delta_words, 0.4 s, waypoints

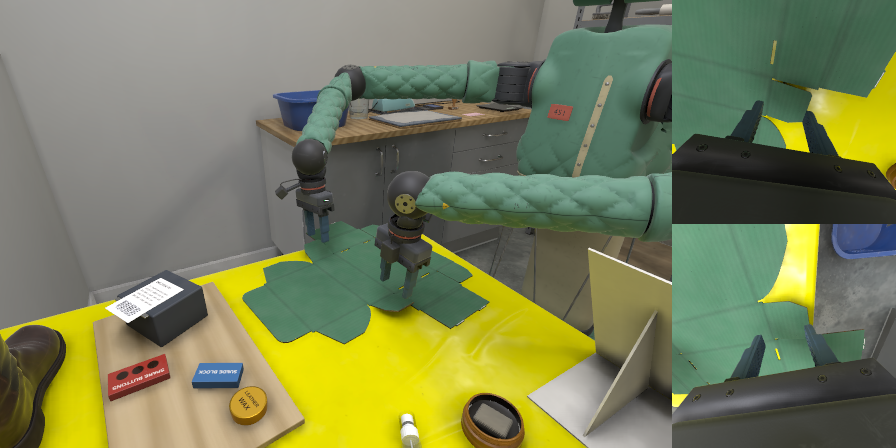R -55 456 879, 6 99 -8, -59 10 80, 56. L 121 456 648, -6 99 8, 59 10 -80, 56. Base. Camera 1267, -1 44 90, 100 1 0

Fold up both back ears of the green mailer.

R left 15 down 40 away 20 tipaway 0 L right 15 down 40 near 19 tipaway 0 B500500500
